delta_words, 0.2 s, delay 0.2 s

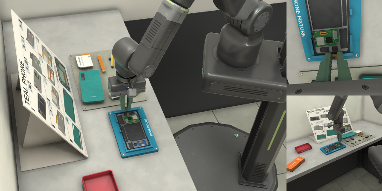R 4 1014 965, 0 100 0, -96 0 -28, 10. Camera 1060, 4 71 71, 100 -6 0

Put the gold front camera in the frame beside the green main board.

R down 16 near 6 tipaway 0 close 2
